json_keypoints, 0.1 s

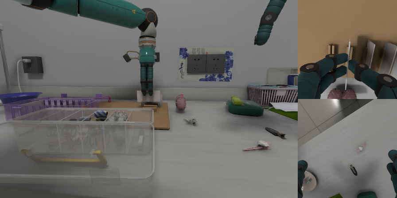R 439 -33 942, 0 0 -100, 0 100 0, 126, tips 0 -75 146, 12 74 147, -12 74 147. L 582 343 823, 1 -1 -100, 87 50 0, 0, tips 0 8 145, 12 -6 146, -12 -7 146. Base. Head 34 10. Camera 163 52 883, 81 56 -17, 56 -83 0
{"right": {"points": [438.9, -32.8, 1062.1, 438.7, -105.9, 942.0, 438.9, 40.2, 942.1], "thumb": [0.0, -74.9, 145.6], "index": [11.5, 73.6, 146.7], "middle": [-11.5, 73.7, 146.7]}, "left": {"points": [581.1, 343.9, 942.9, 590.8, 348.1, 822.9, 573.5, 338.1, 822.8], "thumb": [0.0, 8.4, 144.9], "index": [11.5, -6.1, 146.3], "middle": [-11.5, -6.8, 145.9]}, "base": [0.0, 0.0, 0.000], "head": [0.599, 0.174]}

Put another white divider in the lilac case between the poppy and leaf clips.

{"right": {"points": [438.4, -32.6, 1062.3, 438.3, -105.7, 942.3, 438.5, 40.4, 942.3]}, "left": {"points": [553.6, 362.5, 969.8, 564.2, 368.2, 850.0, 548.3, 355.1, 849.7], "thumb": [0.0, 2.4, 142.1], "index": [11.5, -0.6, 144.2], "middle": [-11.5, -2.0, 144.0]}}
